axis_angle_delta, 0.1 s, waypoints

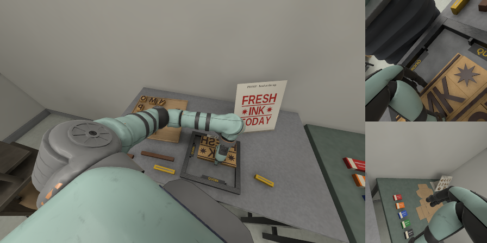R 399 -305 1459, 0 0 -100, 77 -64 0, 81, tips 13 -10 103, 18 89 104, 3 90 105. L 347 52 912, 26 9 -96, 91 32 27, 36, tips 13 -6 104, 13 -73 105, 5 -36 62. Base. Head 35 50. Camera 73 44 1473, 49 37 -78, 58 -81 -2

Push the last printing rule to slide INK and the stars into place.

right position: 0.0 0.1 0.0; rotation: -0.64 -0.57 0.52 0.3
left position: -0.2 -0.1 1.2; rotation: -0.93 0.32 -0.15 0.9; gripper: 3.6; thumb: 0.0 0.0 0.0; index: 0.0 0.0 0.0; middle: 0.0 0.0 0.0
base: 0.0 0.0 0.0
head: -0.8 -0.6
